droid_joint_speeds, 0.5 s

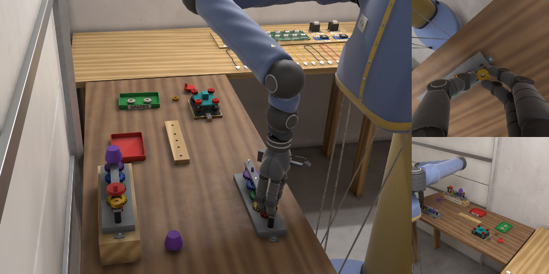R joints 92 -9 -103 104 -77 -2 151, 502 278 90, 1 -1 -100, 63 78 0, 14, tips 0 -18 175, 15 25 180, -15 12 176. Torso joints 796. Base. Camera 884 1309 915, -17 -85 -50, -98 18 2

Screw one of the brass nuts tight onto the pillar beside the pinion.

[0.17, -0.04, -0.15, 0.02, 0.21, 0.12, -1.15, 0.80, 0.000, -0.015, 0.002, 0.000, 0.003, -0.002, 0.000, 0.029, 0.004, -0.004, 0.000, 0.000, 0.000]
